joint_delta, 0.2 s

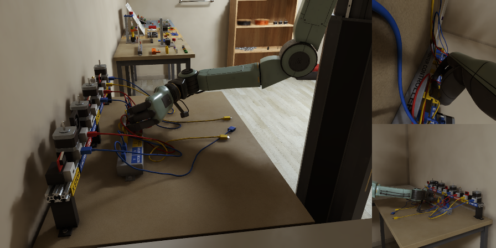R joints 41 4 77 81 -58 -165, 621 -215 53, 88 -32 -35, 38 92 12, 0, tips 20 44 128, 25 68 132, 8 53 76, -13 51 68. Torso joints 717. Base. Camera 834 571 434, -42 -80 -43, -88 47 -1

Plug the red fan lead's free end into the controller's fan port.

R502508478514499483501t506522487i504478485m500500500r500500500 B500500500
